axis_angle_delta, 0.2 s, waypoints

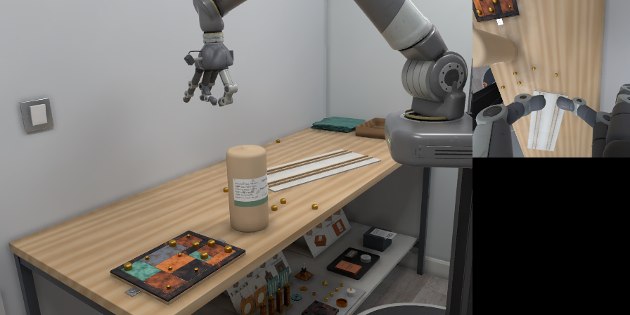R 639 -63 291, -1 0 -100, 79 -61 -1, 18, tips 0 -22 158, 30 123 158, 0 19 160, -30 120 161. Base. Camera 269 1203 510, 24 -93 -28, -97 -23 -5

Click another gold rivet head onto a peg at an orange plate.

position: 0.3 -1.9 -4.4; rotation: -0.09 -0.05 1.00 5.0; gripper: 1.8; thumb: 0.0 0.0 0.0; index: 0.0 0.2 -0.2; middle: 0.0 0.0 0.0; ring: 0.0 0.4 -0.4
base: 0.0 0.0 0.0
